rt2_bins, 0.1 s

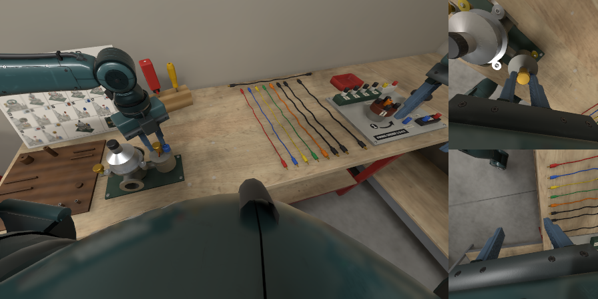R 366 -318 1102, -1 0 -100, 89 46 -1, 75. L 368 247 953, 0 -1 -100, 77 -64 0, 25. Base. Head 8 53. Camera 103 11 1317, 60 9 -80, 15 -99 0

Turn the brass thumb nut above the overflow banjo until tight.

0 128 128 128 128 128 128 81 128 128 128 129 128 87 255 128 128 128 128 128
